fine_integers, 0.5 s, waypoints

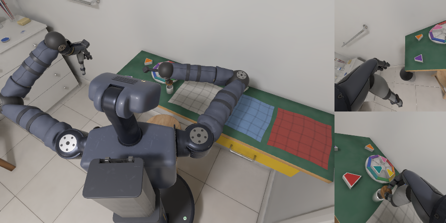R 507 -123 928, 11 -2 -99, 98 -17 12, 2, tips 18 35 123, 17 60 125, 7 45 63, -10 43 56, -22 42 51. L 501 287 1062, 0 0 -100, -100 0 0, 96, tips 15 12 123, 21 -106 124, 4 -106 125, -13 -107 122, -28 -104 102. Base. Camera -246 -140 1643, 60 3 -80, -1 -100 -5
50714,-12295,92782,23339,19626,1098,203,1770,3528,12327,1700,5982,12509,661,4480,6308,-1009,4318,5570,-2198,4158,5052,50067,28706,106233,22215,-22204,-15,9600,1511,1201,12308,2106,-10568,12423,400,-10622,12529,-1251,-10688,12155,-2812,-10439,10220,0,0,0

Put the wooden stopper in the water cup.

50786,-12117,91156,23345,19628,1197,0,1871,5229,11726,1872,4224,11786,661,4482,6298,-1039,4258,5595,-2159,4159,5044,50026,28612,106313,22214,-22210,-9,9600,1511,1201,12308,2106,-10568,12423,400,-10622,12529,-1251,-10688,12155,-2812,-10439,10220,0,0,-2
